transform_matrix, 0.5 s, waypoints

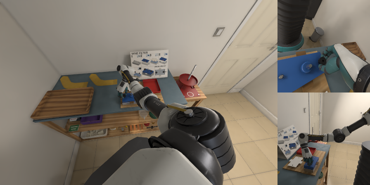R 521 -287 895, 0 0 -100, -19 98 0, 23, tips 16 28 124, 24 66 125, 5 65 125, -10 43 56, -22 42 51. Base. Head -41 50. Camera 51 -56 1539, 49 -42 -77, -65 -76 0
matrix: -0.982 -0.191 0.002 0.521 -0.191 0.982 0.002 -0.287 -0.002 0.002 -1.000 0.895; gripper: 0.023; thumb: 0.016 0.028 0.124; index: 0.024 0.066 0.125; middle: 0.005 0.065 0.125; ring: -0.010 0.043 0.056; little: -0.022 0.042 0.051
base: 0.000 0.000 0.000
head: -0.711 0.868

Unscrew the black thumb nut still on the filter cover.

matrix: -0.997 0.073 -0.004 0.521 0.073 0.997 -0.001 -0.285 0.004 -0.002 -1.000 0.895; gripper: 0.033; thumb: 0.016 0.022 0.124; index: 0.024 0.072 0.125; middle: 0.005 0.071 0.125; ring: -0.010 0.041 0.057; little: -0.021 0.042 0.051
